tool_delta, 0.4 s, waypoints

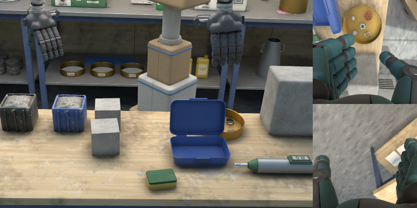R -512 732 1817, 0 100 0, 73 0 -68, 156, tips 0 -96 181, 43 93 184, 14 93 184, -14 93 184, -43 93 184. L 290 593 1464, 11 99 -7, -4 7 100, 52, tips 0 47 181, 43 -31 183, 14 -31 183, -14 -31 183, -43 -31 183. Camera 1699, 2 49 87, 100 -5 0

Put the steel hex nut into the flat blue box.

R500500500500500500500 L500500500500500500484t500490499i500504500m500504500r500504500l500504500
